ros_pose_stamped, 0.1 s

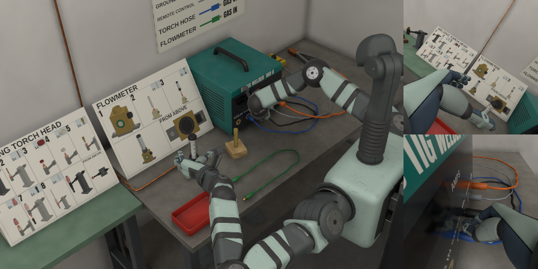R 632 -278 69, 71 -5 -70, -35 -89 -30, 0, tips 23 47 97, 15 39 102, 6 37 55, -9 36 48. L 490 201 297, 51 -83 -23, -83 -54 12, 81, tips 13 10 103, 18 -89 104, 3 -89 105, -11 -90 102. Base. Camera -298 1012 1322, 52 -56 -65, -76 -65 -6
right_pose: {position: {x: 0.6317, y: -0.2783, z: 0.0691}, orientation: {x: -0.893, y: 0.228, z: -0.381, w: 0.071}}
right_gripper: {position: 0.0000}
right_thumb: {thumb_x: 0.0235, thumb_y: 0.0469, thumb_z: 0.0972}
right_index: {index_x: 0.0151, index_y: 0.0388, index_z: 0.1020}
right_middle: {middle_x: 0.0056, middle_y: 0.0370, middle_z: 0.0547}
right_ring: {ring_x: -0.0090, ring_y: 0.0355, ring_z: 0.0484}
left_pose: {position: {x: 0.4897, y: 0.2006, z: 0.2965}, orientation: {x: 0.707, y: -0.339, z: 0.520, w: 0.337}}
left_gripper: {position: 0.0806}
left_thumb: {thumb_x: 0.0126, thumb_y: 0.0103, thumb_z: 0.1033}
left_index: {index_x: 0.0178, index_y: -0.0890, index_z: 0.1043}
left_middle: {middle_x: 0.0034, middle_y: -0.0895, middle_z: 0.1053}
left_ring: {ring_x: -0.0106, ring_y: -0.0901, ring_z: 0.1021}
base: {forward: 0.0000, left: 0.0000, turn_left: 0.000}

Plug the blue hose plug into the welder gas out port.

right_pose: {position: {x: 0.6344, y: -0.2723, z: 0.0659}, orientation: {x: -0.895, y: 0.225, z: -0.379, w: 0.076}}
right_thumb: {thumb_x: 0.0134, thumb_y: 0.0325, thumb_z: 0.1038}
right_index: {index_x: 0.0131, index_y: 0.0448, index_z: 0.1050}
right_middle: {middle_x: 0.0056, middle_y: 0.0370, middle_z: 0.0557}
right_ring: {ring_x: -0.0090, ring_y: 0.0356, ring_z: 0.0486}
left_pose: {position: {x: 0.4908, y: 0.2017, z: 0.2957}, orientation: {x: 0.708, y: -0.339, z: 0.520, w: 0.337}}
